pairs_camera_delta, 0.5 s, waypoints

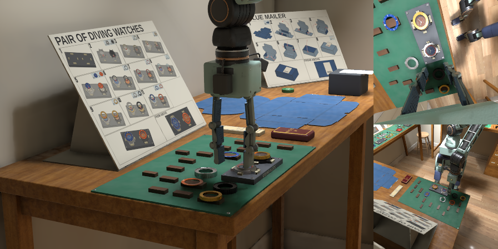R 92 58 1217, 3 97 24, 86 10 -51, 51. Base. Camera 399, -2 -97 -23

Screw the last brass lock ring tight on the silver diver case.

position x=-38 y=+19 z=-67 rotation rx=-1.9 ry=-54.5 rz=-13.2 | base forward=+0 left=+0 turn_left=+0.0
